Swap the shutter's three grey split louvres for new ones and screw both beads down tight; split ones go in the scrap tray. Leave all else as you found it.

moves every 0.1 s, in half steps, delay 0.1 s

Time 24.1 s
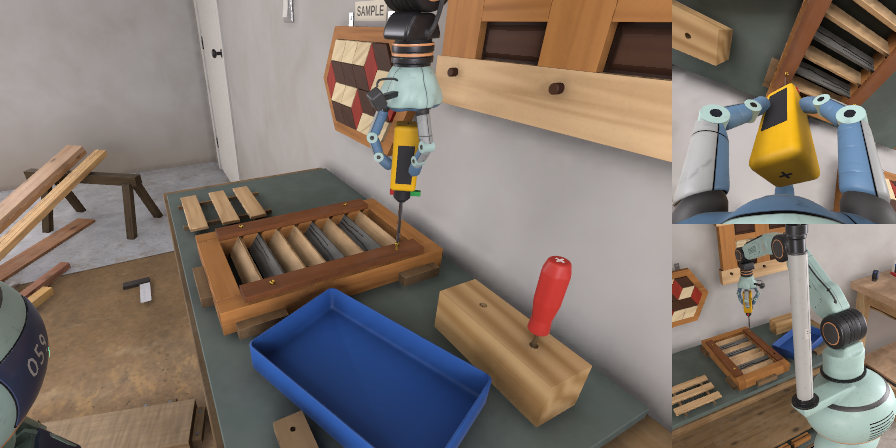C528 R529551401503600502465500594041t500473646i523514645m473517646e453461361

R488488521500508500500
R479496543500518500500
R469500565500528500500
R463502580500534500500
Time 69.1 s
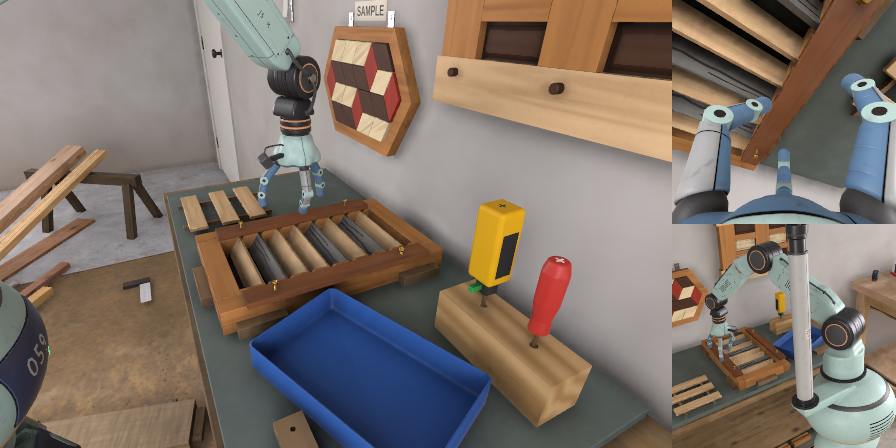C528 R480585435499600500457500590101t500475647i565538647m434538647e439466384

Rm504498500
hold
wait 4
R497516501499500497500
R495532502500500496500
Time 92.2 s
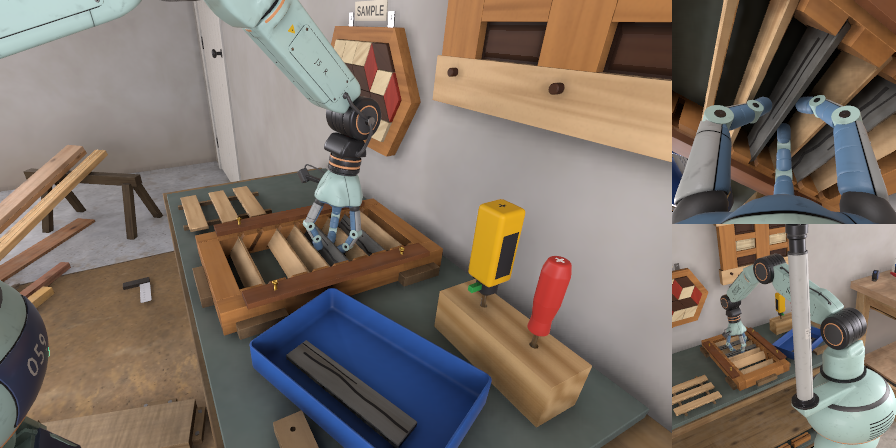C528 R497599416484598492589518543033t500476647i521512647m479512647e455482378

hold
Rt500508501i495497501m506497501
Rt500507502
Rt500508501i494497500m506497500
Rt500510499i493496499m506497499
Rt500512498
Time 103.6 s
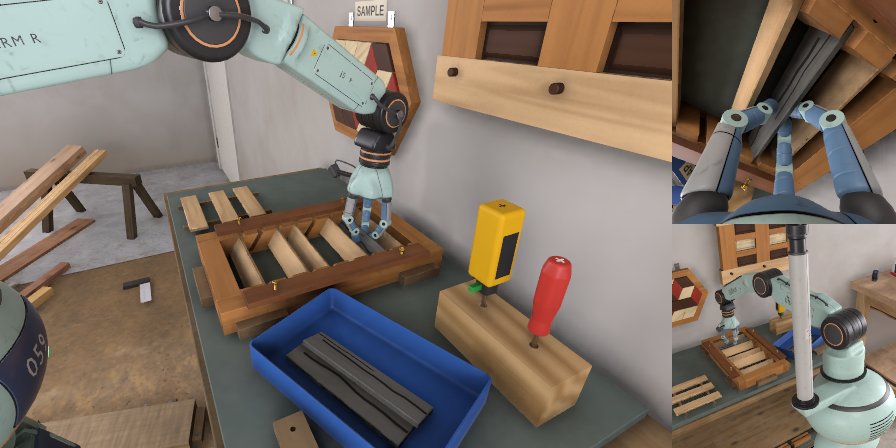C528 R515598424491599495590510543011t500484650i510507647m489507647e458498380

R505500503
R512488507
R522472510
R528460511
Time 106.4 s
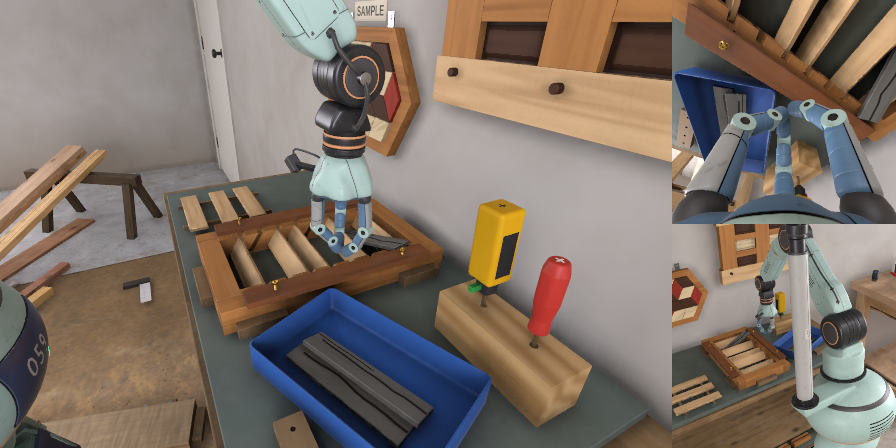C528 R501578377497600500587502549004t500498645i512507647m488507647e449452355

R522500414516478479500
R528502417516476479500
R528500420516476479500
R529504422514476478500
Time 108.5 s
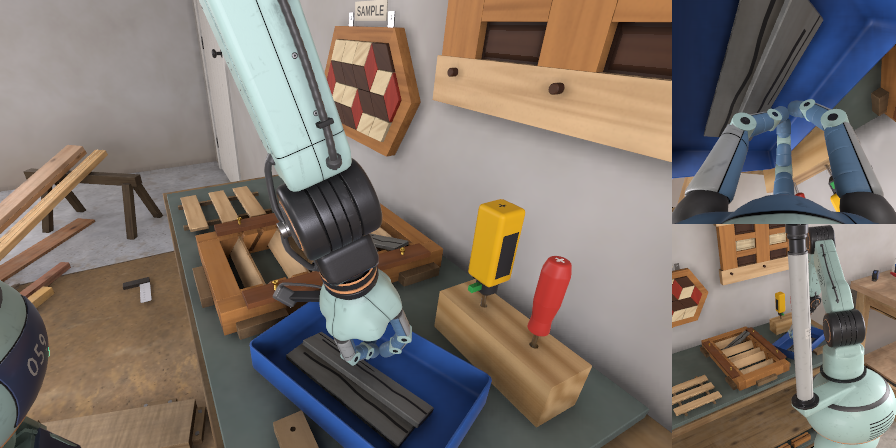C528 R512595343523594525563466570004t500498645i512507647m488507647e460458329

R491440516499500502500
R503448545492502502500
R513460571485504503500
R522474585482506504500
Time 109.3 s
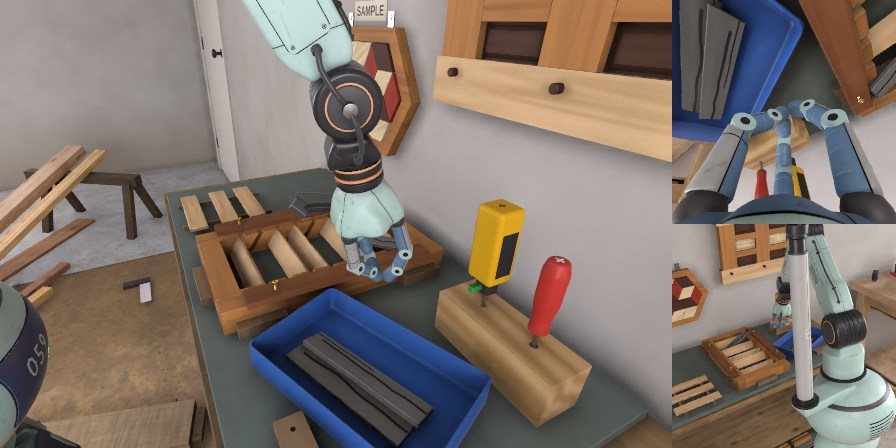C528 R516580366520598508568480571004t500498645i512507647m488507647e451450346

R535498606473510503500
R537500607476510503500
R535506602480508503500
R534512596485506503500
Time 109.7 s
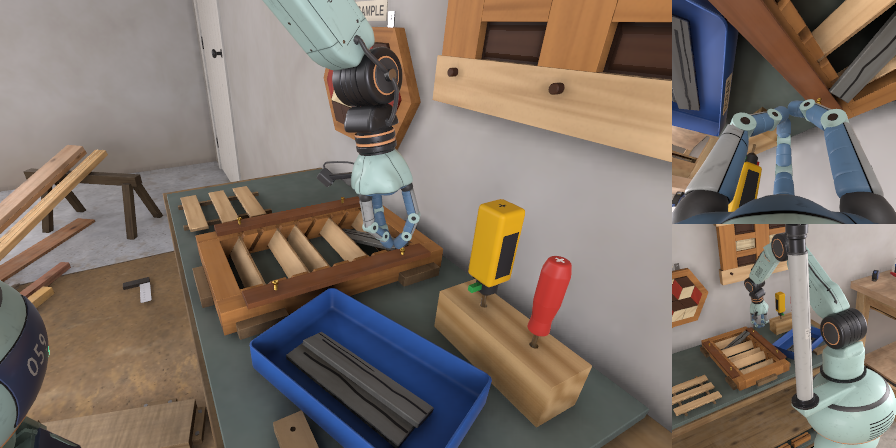C528 R523579389518598488573495568004t500498645i512507647m488507647e453463363

R533522589491504500500
R532530579496502500500
R529528564
R521522544501500498500
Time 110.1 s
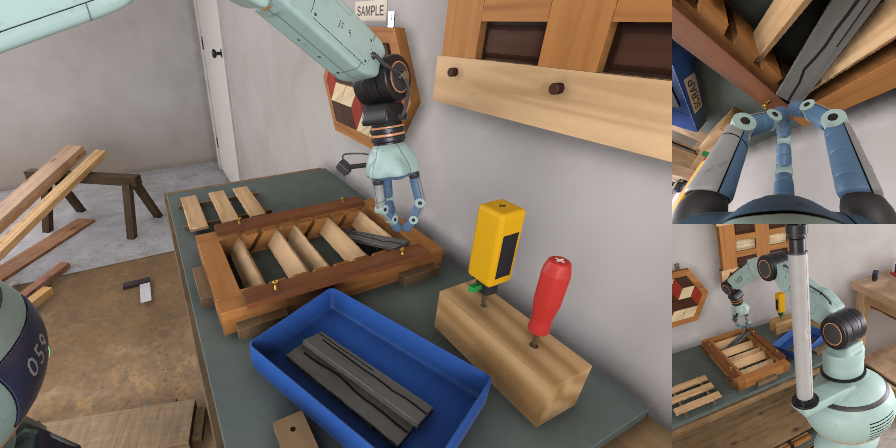C528 R529584408515597479575502566004t500498645i512507647m488507647e457483375

R512510520
hold
hold
hold
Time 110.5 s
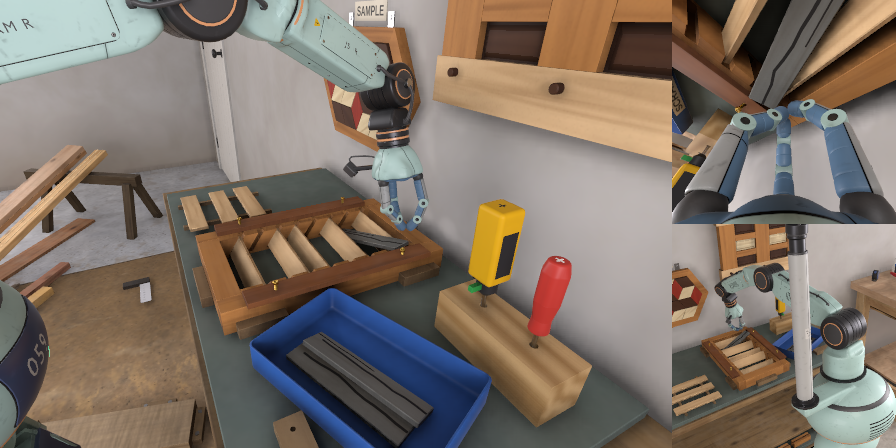C528 R532587414516597479575502566004t500498645i512507647m488507647e458492378

R500500500t500491499
hold
Rt500488501
Rt500483503
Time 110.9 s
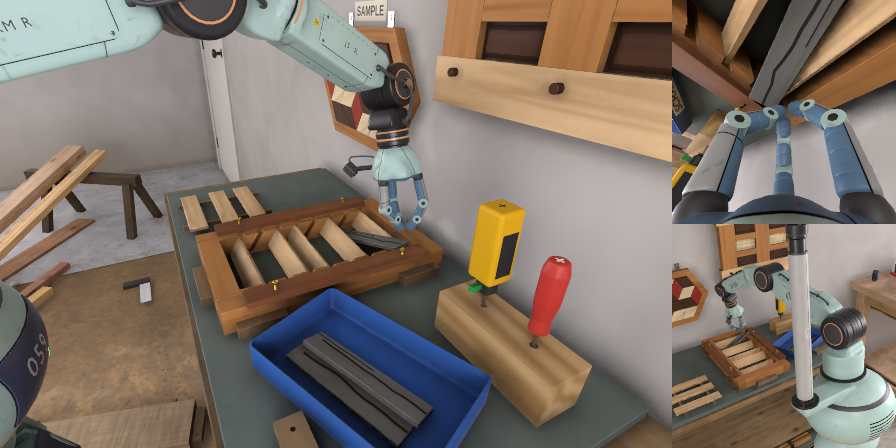C528 R532587414516597479575502566008t500492644i512507647m488507647e458492378

Rt500482504
Rt500482503
Rt500482501
Rt500482500
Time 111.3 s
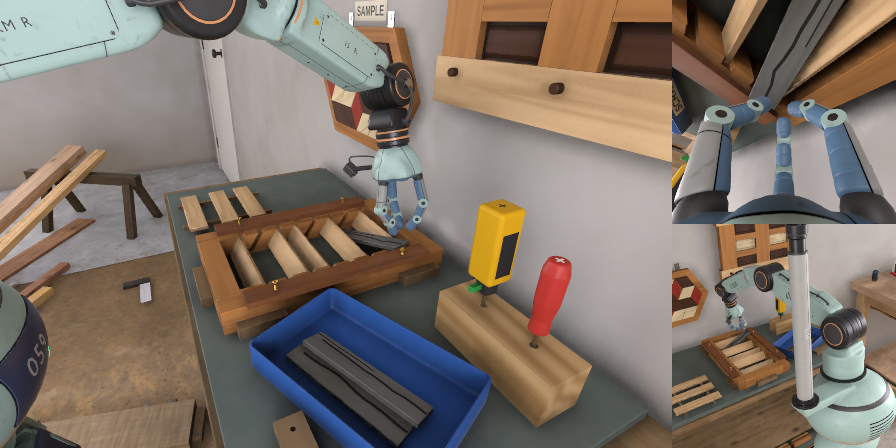C528 R532587414516597479575502566021t500472648i512507647m488507647e458492378

Rt500482499
Rt500483498
hold
hold
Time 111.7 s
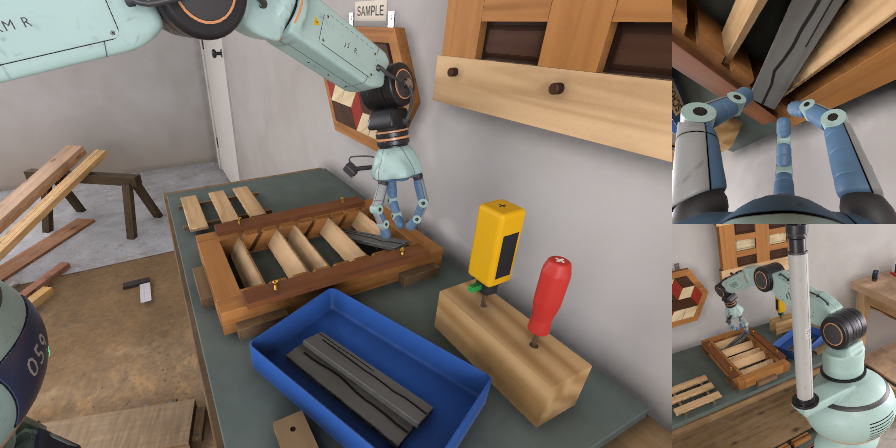C528 R532587414516597479575502566035t500451648i512507647m488507647e458492378

R502512496499502502500
R503522495495504504500t500499500
R503526495
R504522497
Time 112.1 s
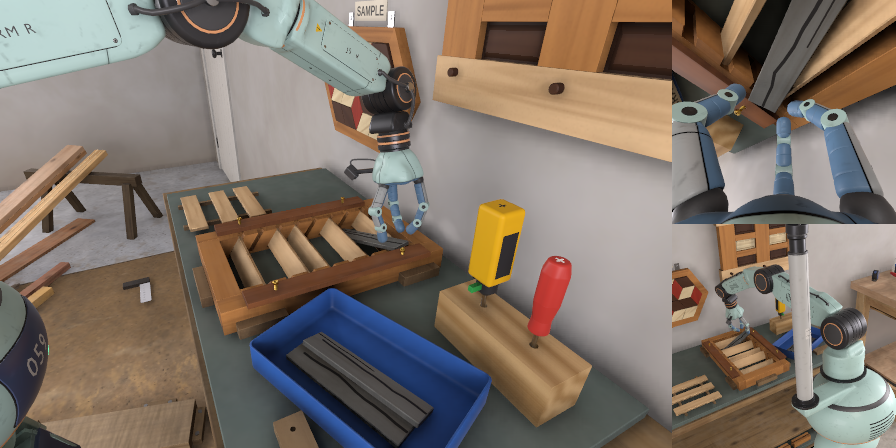C528 R532589413514596478576504565039t500444646i512507647m488507647e459496379

R503516495
R502512496
R501510498
R499506497
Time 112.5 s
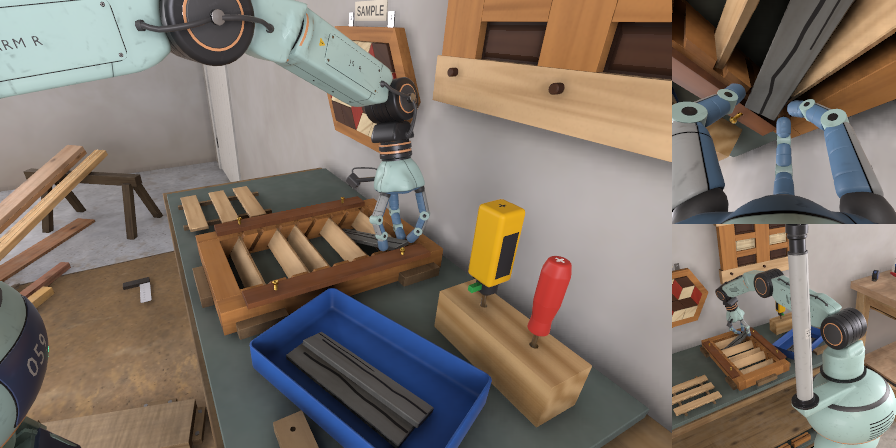C528 R533593412514596477576504564039t500444647i512507647m488507647e460499379

R497504496
Rm500501500
Rm499500500
Rm499499500
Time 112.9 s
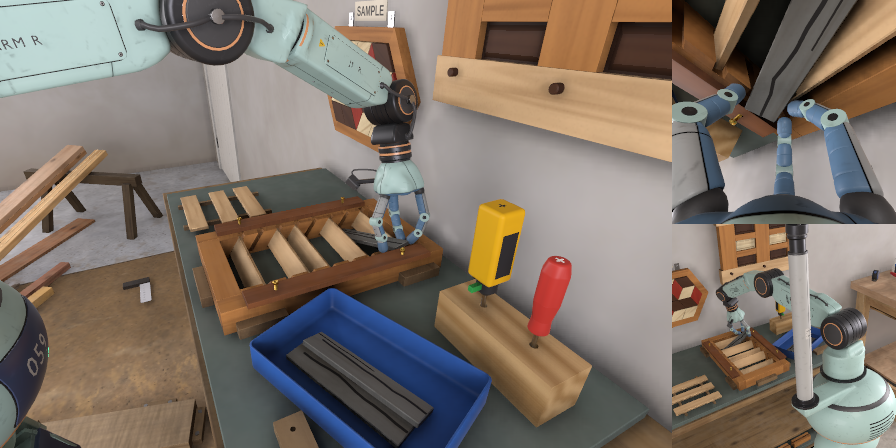C528 R533593412514596477576504564039t500444647i512507647m489508647e460499379

Rm499498500
R499504497i499500500m499497501
hold
Rm498496501
hold
Rm497496501
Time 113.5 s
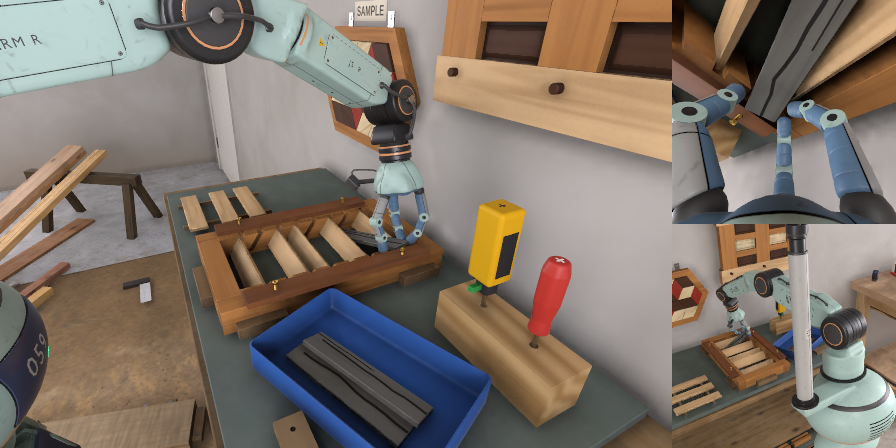C528 R533593412514596477576504565038t500444647i511507647m489506646e460498379

Rm496498501
Ri501500500m496499502
Rm495501502
R500504500502500501500m495502502
R502504501503500499500m495504502
Rm495505502
Rm496508502
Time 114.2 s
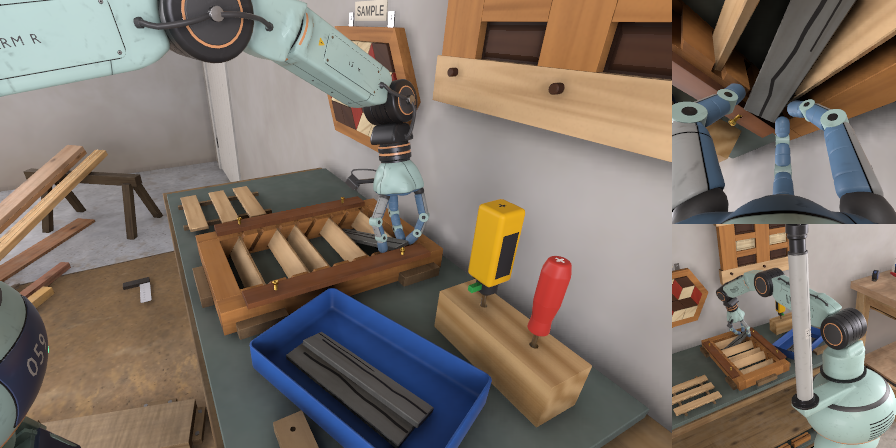C528 R533593412514597478576503565039t500444647i512507647m488505646e460498378

R503504499m496509502
Rm498508502
Rm500506501
Rm502503501
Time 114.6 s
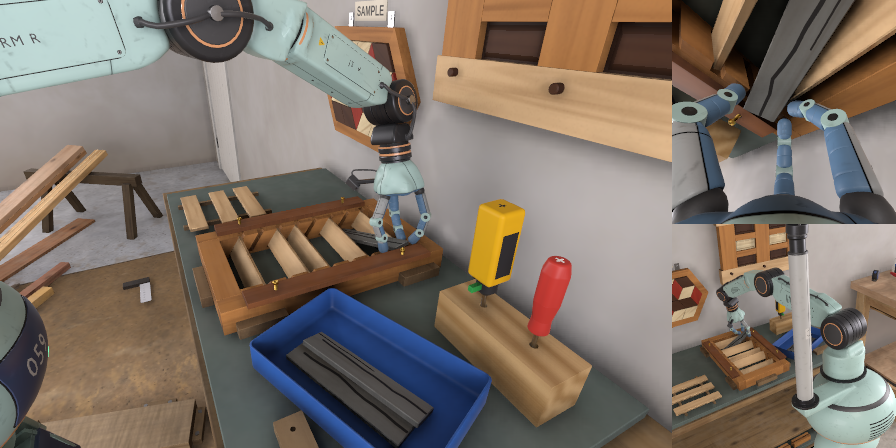C528 R533593412515597479576503565041t500444647i512507647m486509647e460498378

Rm504501501
R500506500m505498500
R498508499m506497500
R498510499m506495499
Rm506495498
Rm504496498
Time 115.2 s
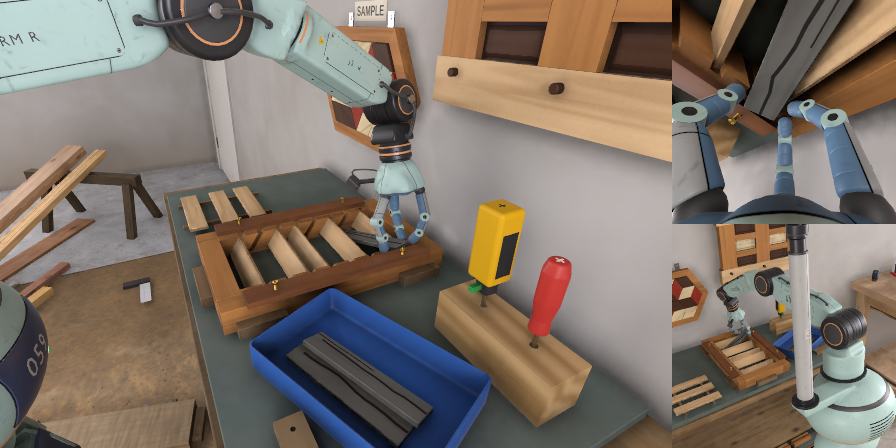C528 R533593412515596479576502565040t500444647i512507647m488508648e460497378

R496512498
hold
hold
R497504501
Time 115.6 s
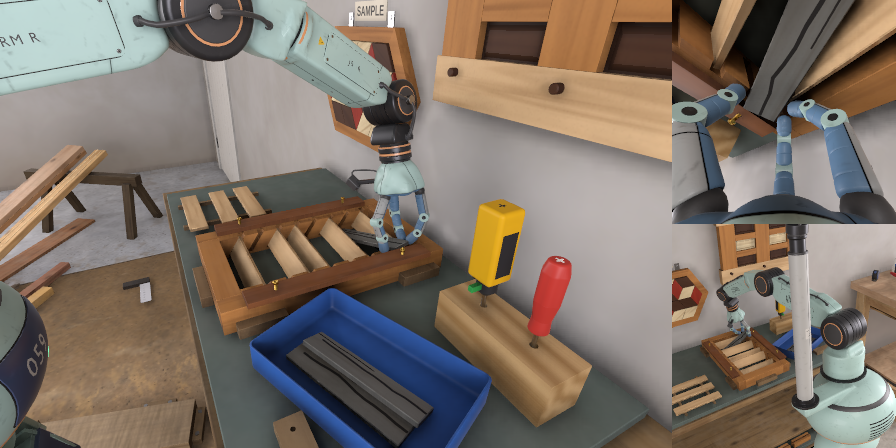C528 R533593412515597479576503565037t500444646i512507647m491505646e460498378

R497498501502500501500
R501496498511500504500t500498501
R503496495518498508500
R503500495513498505500t500500501
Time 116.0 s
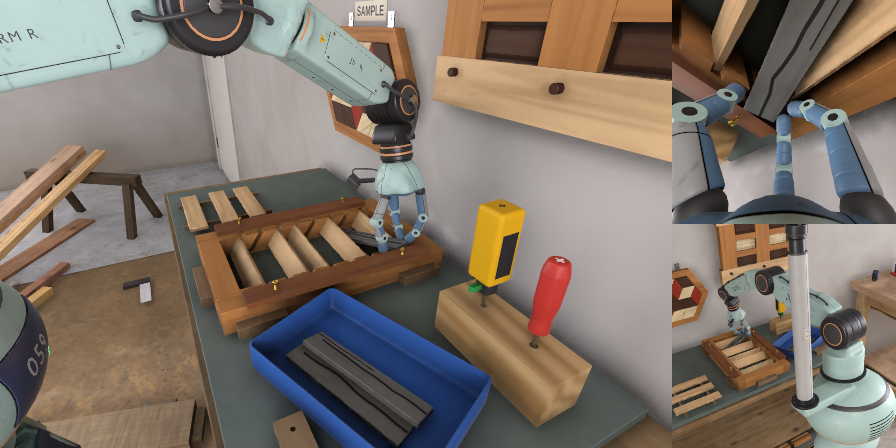C528 R533593412513598484576501565037t500443647i512507647m492504646e460496377

R501504498505500503500t500501500
R498506499t500503499
Rt500504498
R500506500t500504498
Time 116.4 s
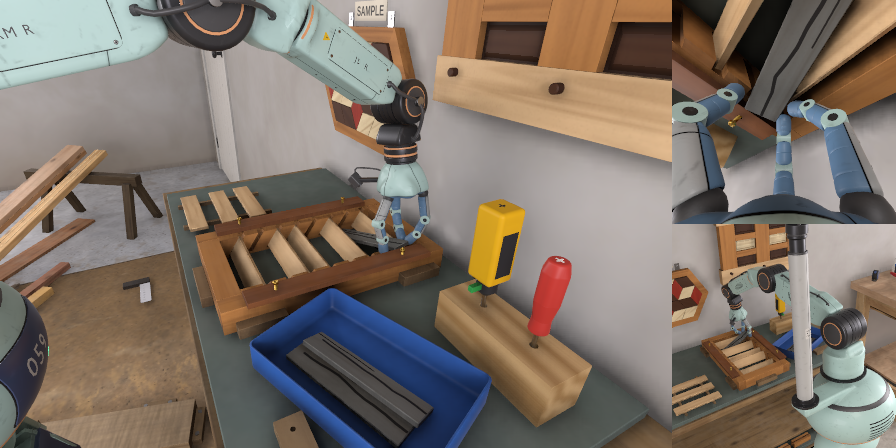C528 R533593411510599487576501566037t500443647i512507647m492504646e461495375

hold
Rt500503500
Rt500501502
Rt500511502i498499500m500499499
Rt500513502m498501500
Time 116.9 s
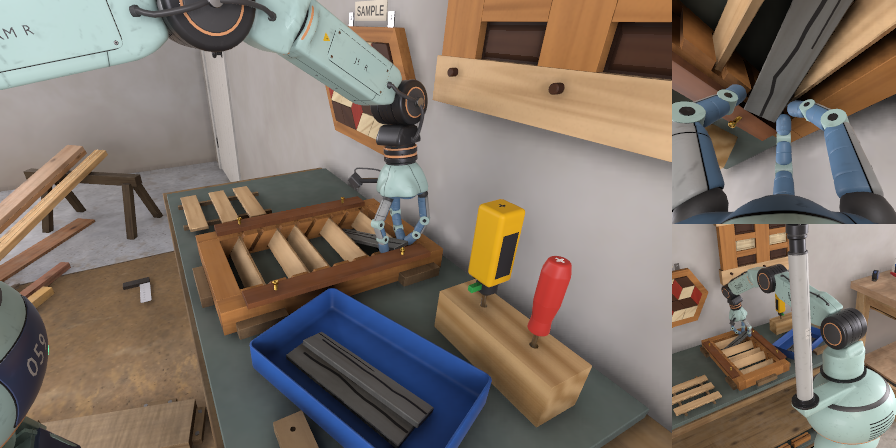C528 R533593412510599487576501565035t500445646i512507647m493504646e461495375

Rt500514500m497502500
hold
Rm495502501
Rt500507500m495501500
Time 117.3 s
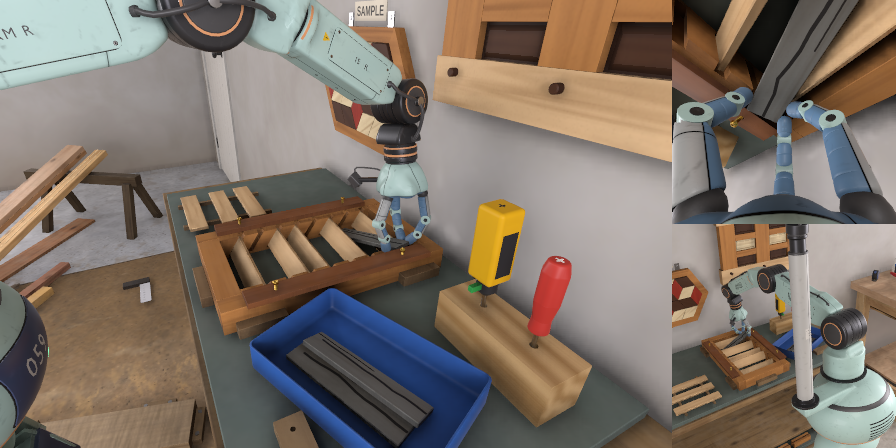C528 R533593411509599487576501565031t500453647i510506647m490506646e461495375

Rm495500500
Ri499498499m498499500
Rm502499500
Ri499497499m505498500
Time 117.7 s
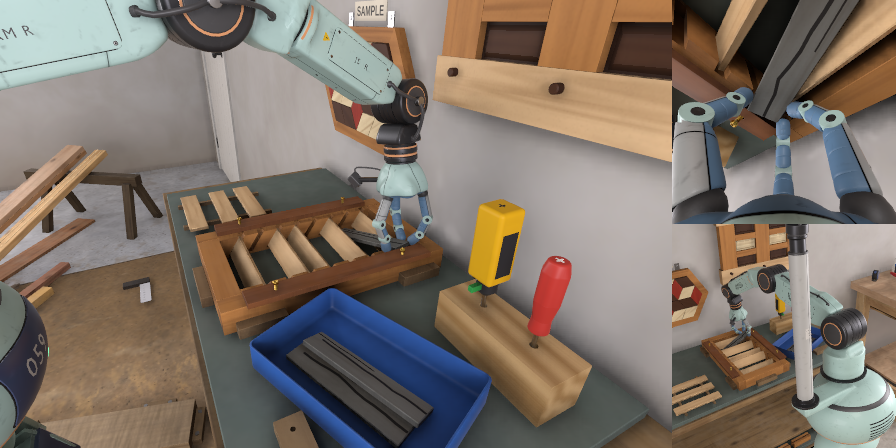C528 R533593411509599487576502565034t500453647i510506647m486507646e461495375

R504508502502500496500i499497499m507498500
Ri499497499m507498499
Rm506497498
R504506502i500498499
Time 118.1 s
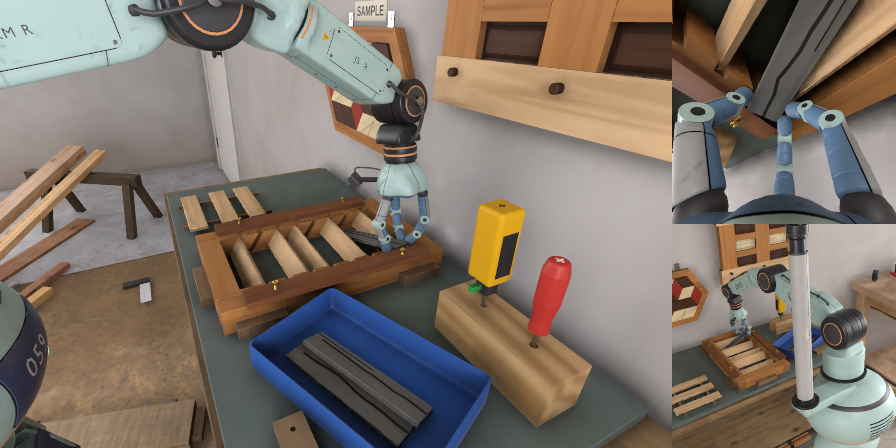C528 R533593411510599487576501565029t500453647i510505646m492506646e461495375

R502502501501500498500m499497498
R500498500500500500500
R502494501i500501501m494501501
R504490502t500507500i501502502m491502502
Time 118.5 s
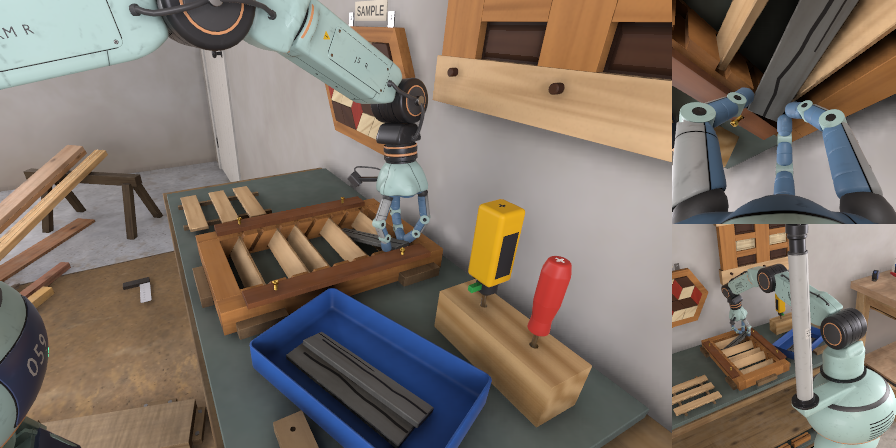C528 R532592411509599487576502565027t500454647i510505646m493505644e461495375

R505486498501504498500t500509500i501503502m489501503
R506482497500508500500t500509499i500501500m490500502
R506478494500510500500t500509499i499499499m494498501
R503478495500510500500t500508499i498495497m503500499
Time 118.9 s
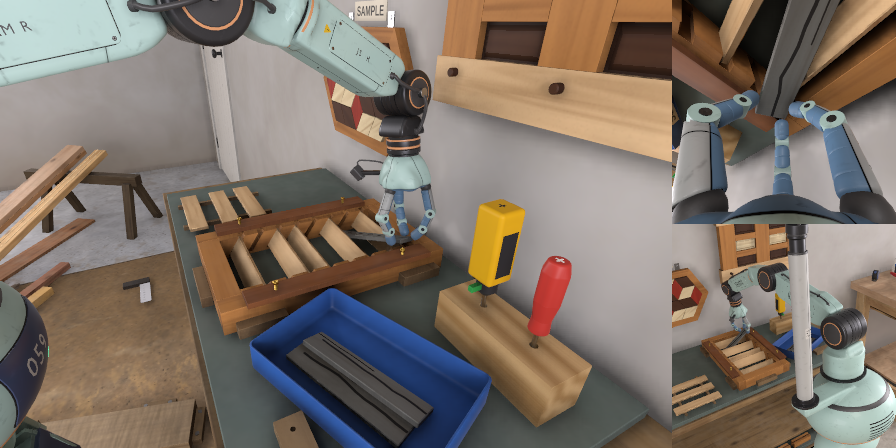C528 R534589411509599487578501562032t500461647i512509648m482506647e461493375

R502478496500508500500
R502480496500506500500
R501488498t500506499i496494498m505500499
Rt500508499i494490496
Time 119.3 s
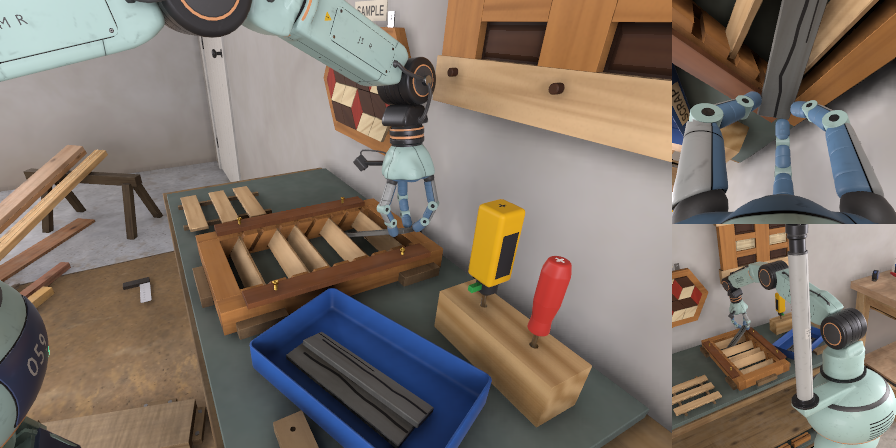C528 R534584410509599486581501558030t500463648i513510648m486507646e461491374

Rt500510499i494487495m506499499
R500500500i494485494m508498499
Ri493485494
Ri493485494m509497497
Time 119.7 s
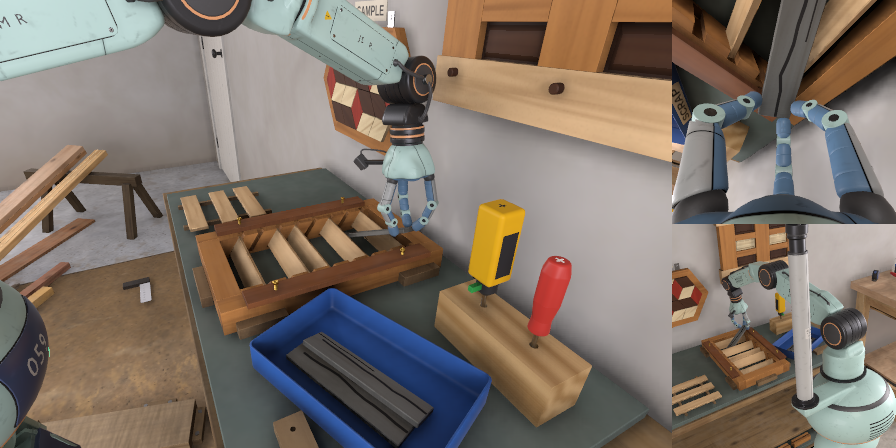C528 R534584410509599486581501558029t500463648i514510649m488506647e461491374

hold
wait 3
R497500501
hold
hold
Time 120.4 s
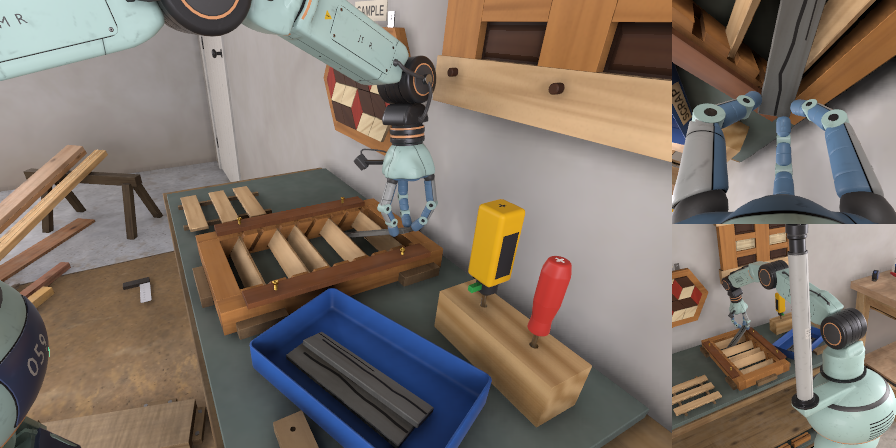C528 R534584410509599486582501558028t500463649i514510649m489506647e461491374

hold
R500504500505496498500
R500506500512492495500
R500506500515490494500
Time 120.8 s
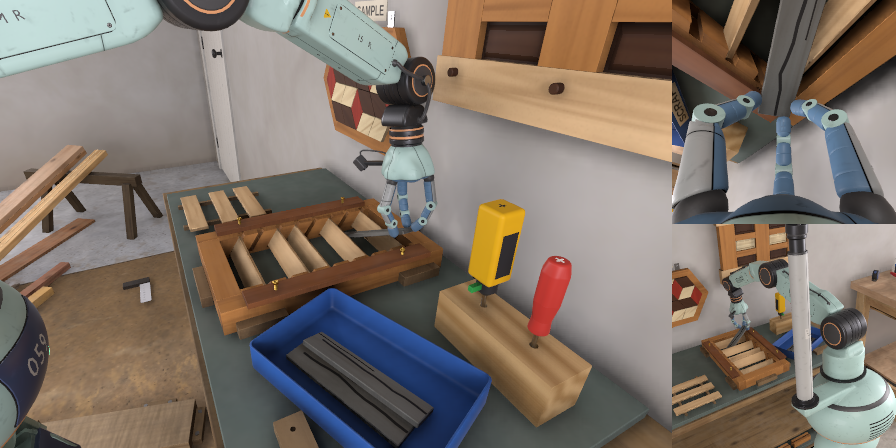C528 R534585410510599489581498559028t500463649i514509649m489506647e461490373

R502506501516488493500
R502508501516488493500
R502508501516488495500
R502508501516490495500
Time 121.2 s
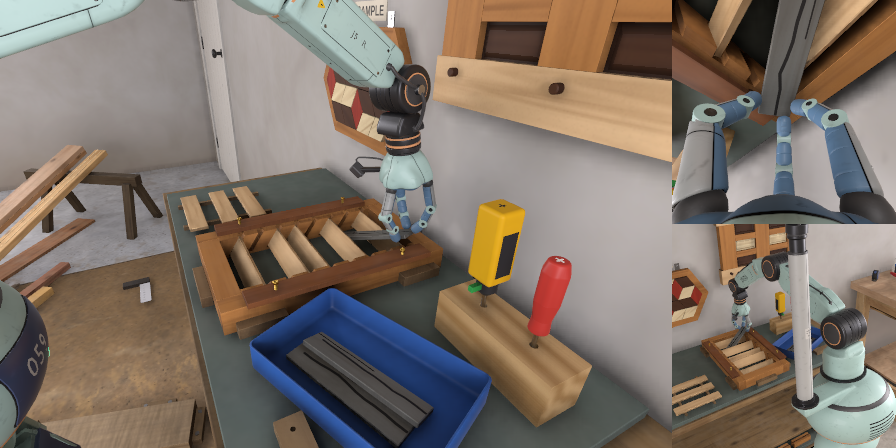C528 R535586411516599502575487564028t500463649i515509649m490506647e460482370

R502508501515490494500
R502504501509492496500
R502502501506494497500
hold
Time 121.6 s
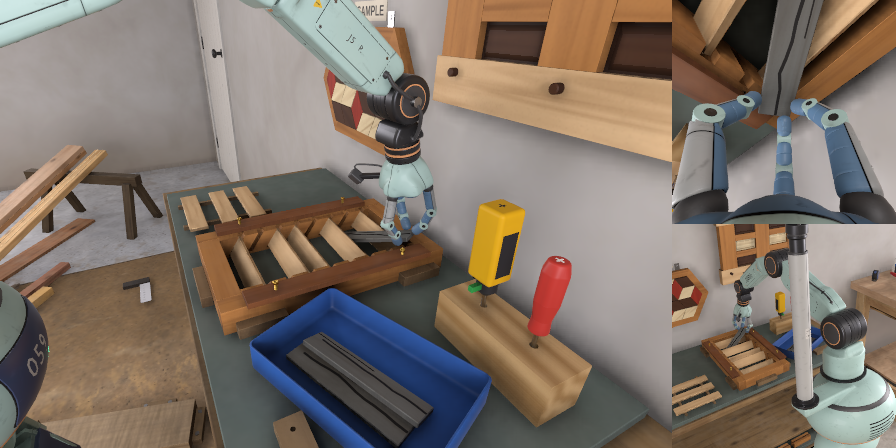C528 R535587411519597512571478567027t500463649i515509649m491506646e460479367

hold
hold
Rt500501500i506504500m495503500
Rt500501500i505503499
Rt500501500i505503499m495503500
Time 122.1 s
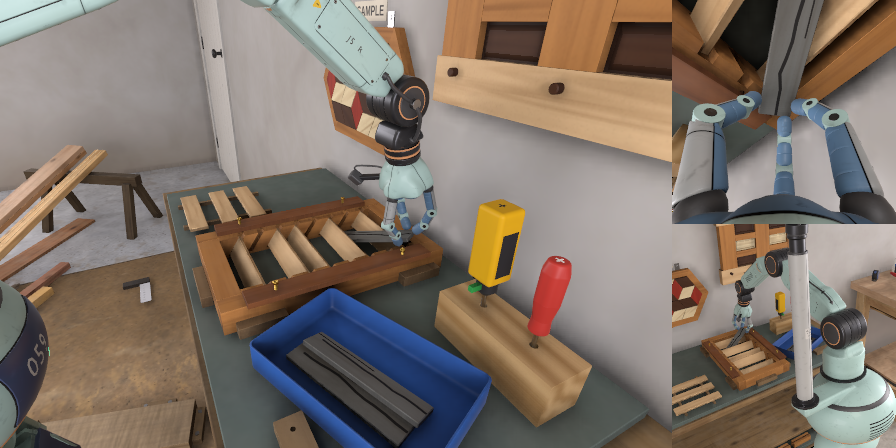C528 R536588412519597513570477568029t500463649i516510649m490507646e460479367

Rt500499500i505503500m495503499
Ri502501501m494503499
Ri500500501m493503500
Ri500499500m493504501
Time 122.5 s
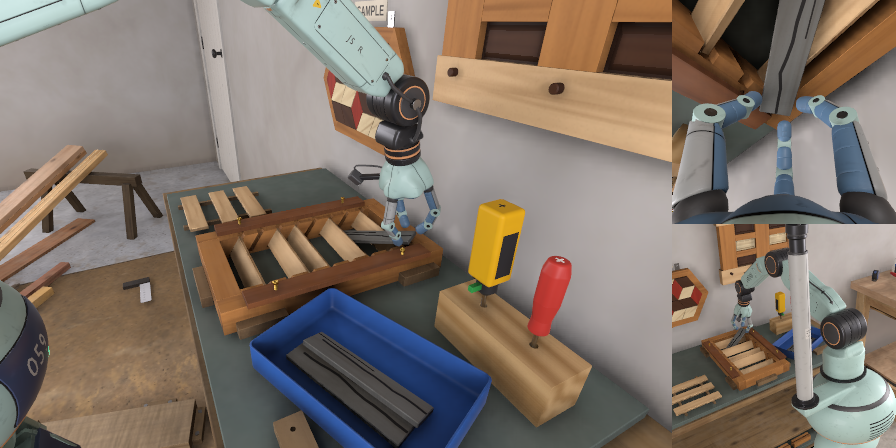C528 R535588412519597513570477568038t500463649i521513649m484510645e460479367

Ri501500499
Ri502501498m497502501
hold
hold
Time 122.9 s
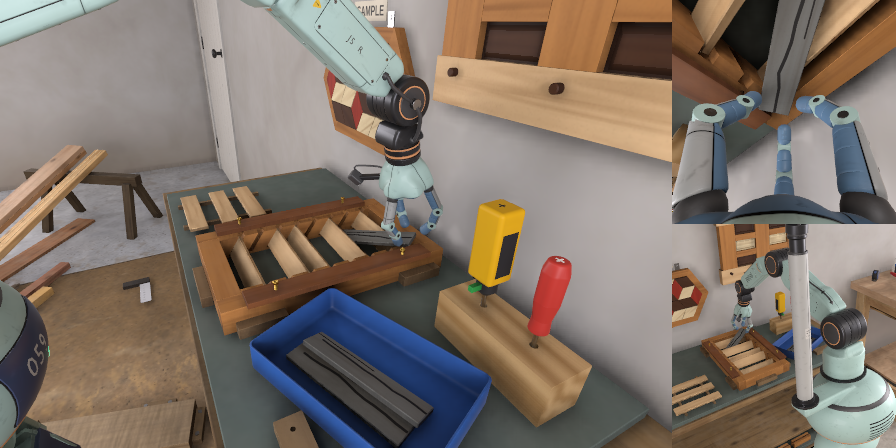C528 R535588412519597513570477568043t500463649i522513648m478513646e460479367

Rm499500500
R497500501
R488498509496496495500
R479498521490490492500
R478502527483484489500
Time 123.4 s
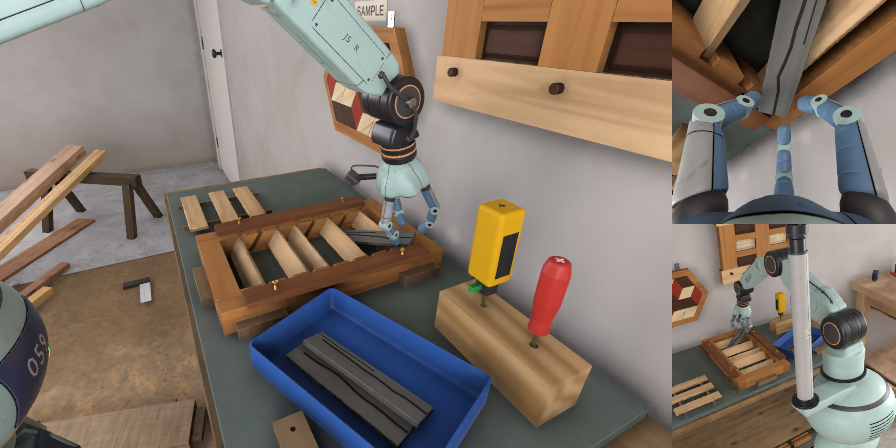C528 R534587413521597511568477570044t500463649i523513647m477513646e459478368

R480508528480480487500
R483508527480480487500
R487506523484484487500
R492504514490490492500
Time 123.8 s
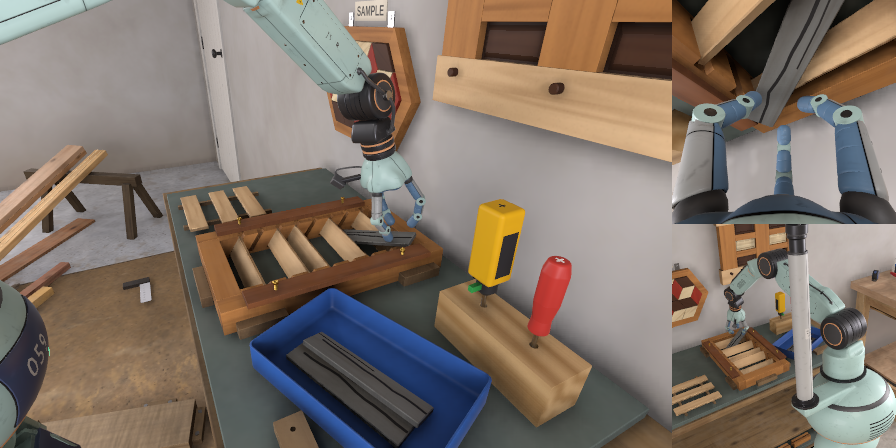C528 R530589419530596502555482582044t500463649i523513647m477513646e455478374

hold
hold
hold
hold
Rt500492498i493496500m505497501
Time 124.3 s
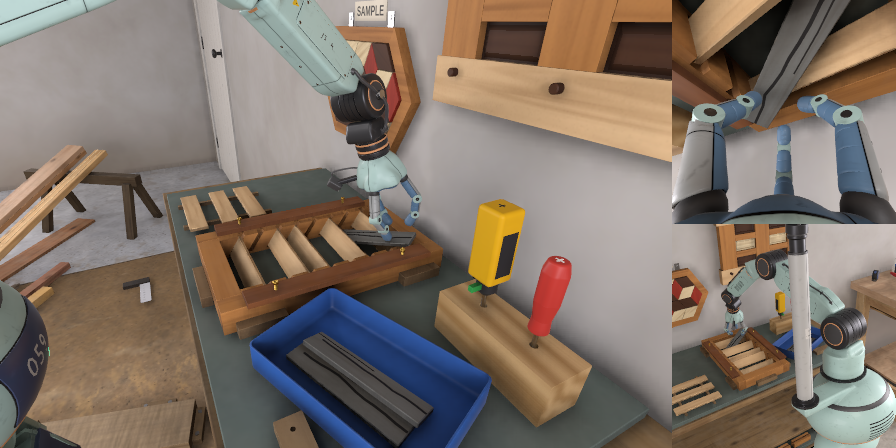C528 R529589420532595500552483584044t500463649i523513647m477513646e454478376

Rt500488499i494497500
Rt500488499i494496500m505497501
Rt500489499i494497499m507496499
hold
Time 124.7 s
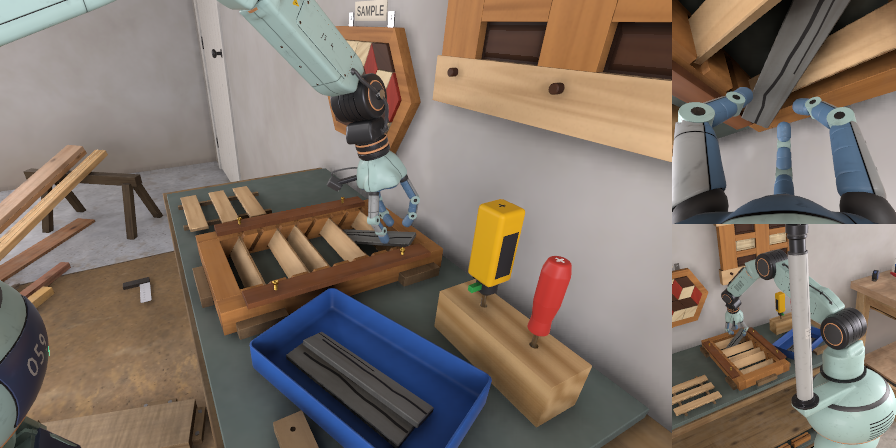C528 R529589420532595500552483584044t500451647i517510647m482511648e454478376

hold
Ri499499500
hold
hold
R503508499498500499500
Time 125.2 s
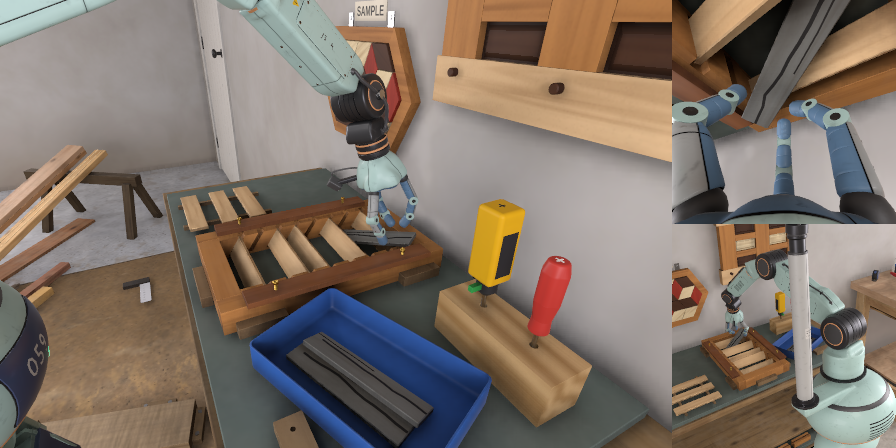C528 R529589420531595500552483584041t500446646i514508647m486508647e454478376

R504514500497500501500
R506516501
R506514501
R503512499
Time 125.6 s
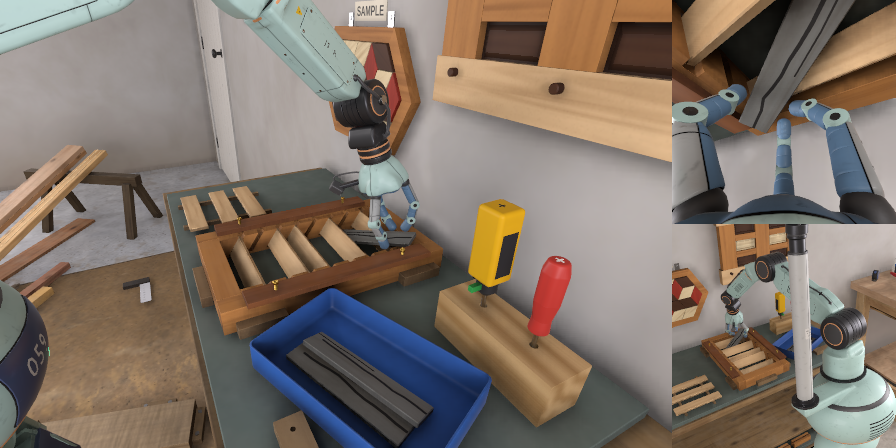C528 R530592420531595499552484584041t500446646i514508647m486508647e455481377

R501510498
hold
R499502497
hold
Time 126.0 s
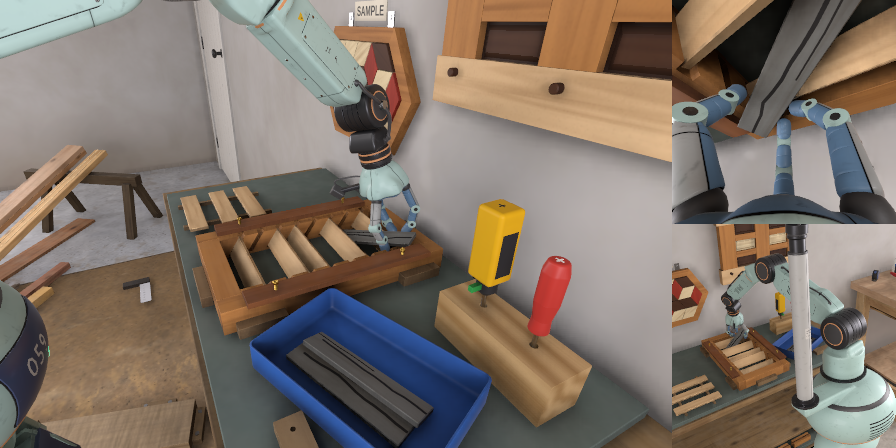C528 R530593419531595499552484584041t500446646i514508647m486508647e456482377

hold
hold
Rt500516500
hold
Rt500515500
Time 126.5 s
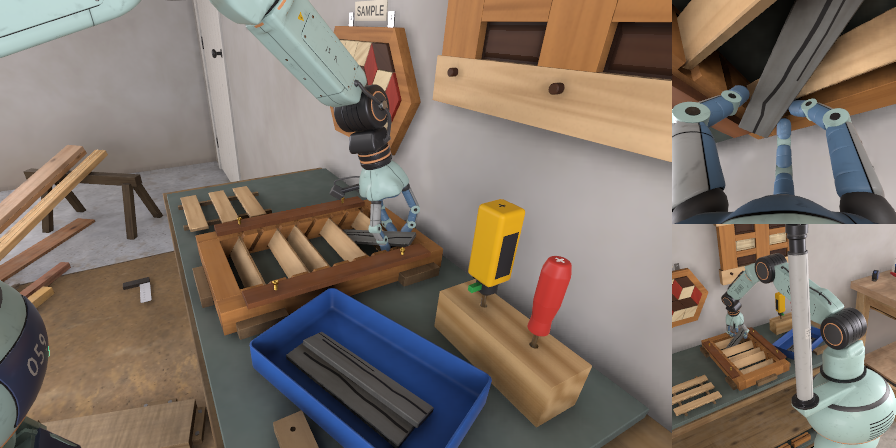C528 R530593419531595499552484584036t500453647i514508647m486508647e456482377

Rt500515499
Rt500516498m500497500
Ri499496499m499494500
Ri499493499m499491500
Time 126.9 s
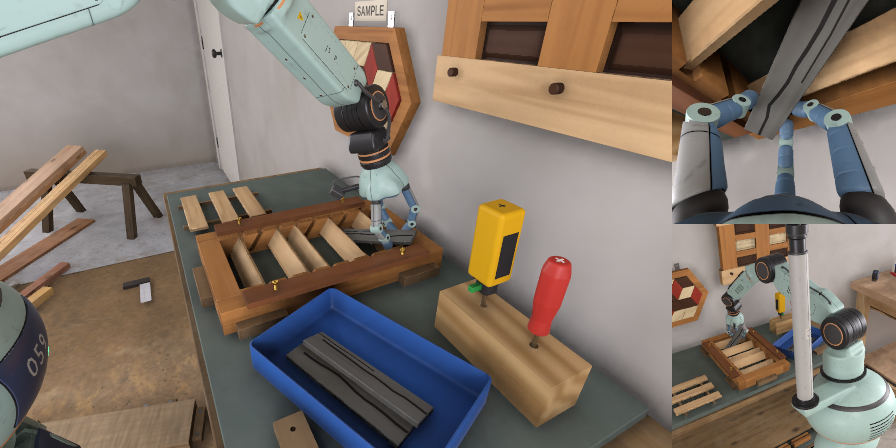C528 R530593419531595499552484584034t500460648i514511647m487511647e455482377

Ri498491498m500489499
Ri498488497m501488498
hold
hold
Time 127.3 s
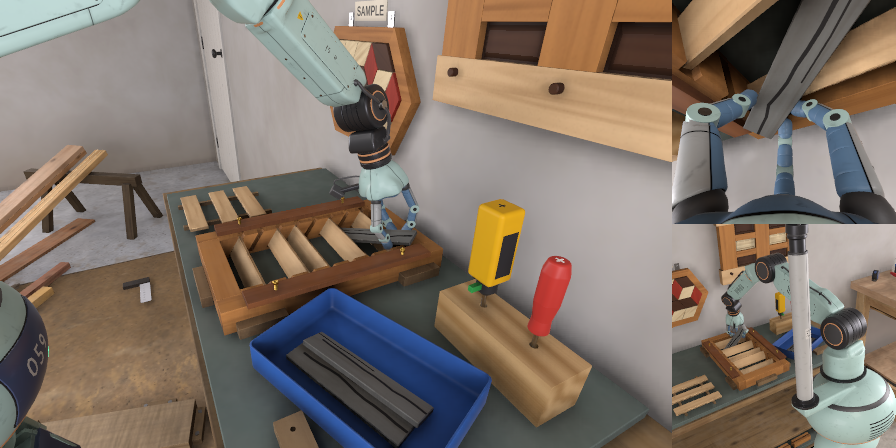C528 R530593419531595499552484584033t500458648i514509647m487509648e455482377

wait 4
R503502499
hold
hold
R503500499500502500500
R505498498500504500500
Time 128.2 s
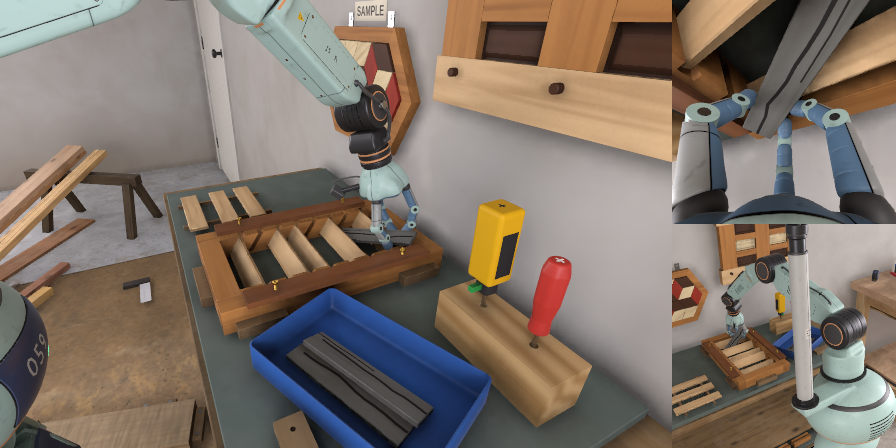C528 R530593419531595499552484584033t500458648i514508647m487509648e456482377

R505494498500508500500
R505490496500512500500
R506486494500514500500
R505484491500516500500
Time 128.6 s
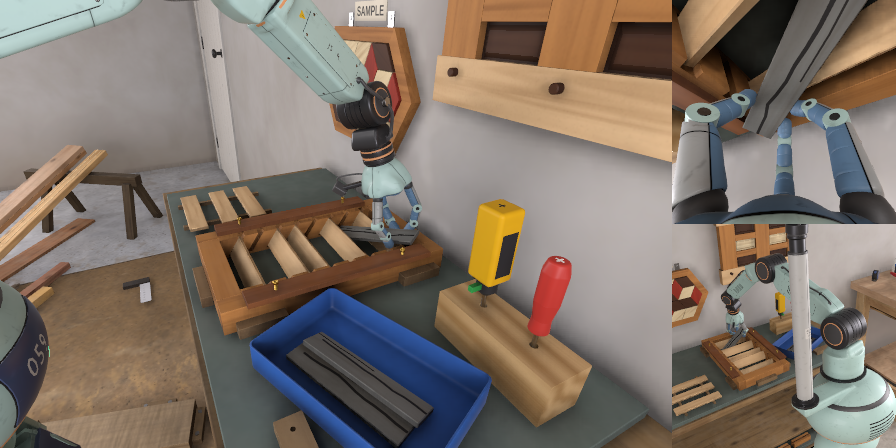C528 R532592418531595497558484580033t500458648i514508647m487509648e456482377

R503480490500518500500
R502476492500516500500
R499470493501512503500
R498468495506508506500
